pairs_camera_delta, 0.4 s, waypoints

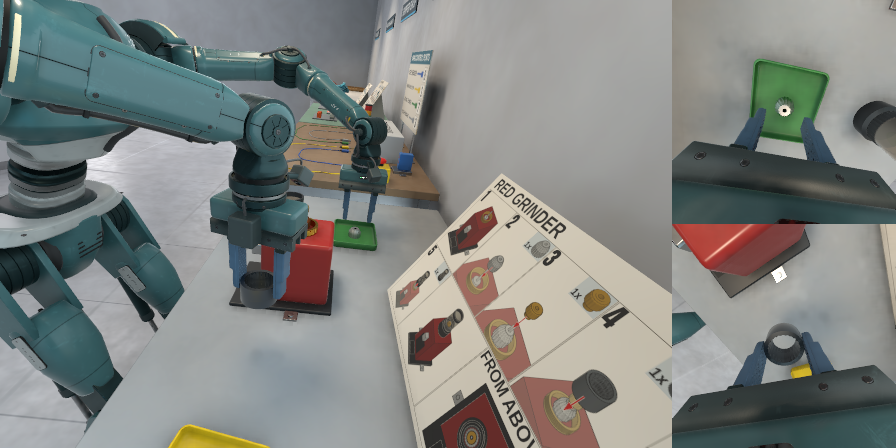R -104 79 466, -10 90 43, 95 22 -23, 49. L 54 -22 863, -11 90 43, -99 -13 2, 50. Base. Camera 408, 11 -90 -43

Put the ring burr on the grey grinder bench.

R: position x=-12 y=+85 z=+31 rotation rx=-0.1 ry=-0.1 rz=-0.2 grip=-10 | L: position x=+0 y=+6 z=+3 rotation rx=+0.0 ry=-0.2 rz=-0.6 | base forward=-1 left=+0 turn_left=+0.0
